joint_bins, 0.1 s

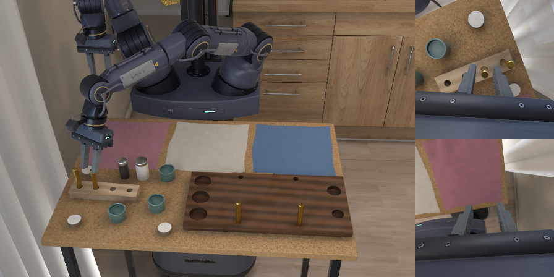R joints -15 -15 -7 121 -24 73 20, 291 -265 237, 9 0 -100, -10 -100 0, 40. L joints -40 78 7 35 -29 63 22, 590 -239 111, 30 -16 -94, -47 -88 0, 28. Torso joints 571. Base. Camera 1626 215 1026, -79 -9 -61, -9 100 -3

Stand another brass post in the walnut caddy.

128 128 128 128 128 128 128 92 128 129 128 130 128 125 129 66 128 128 128 128
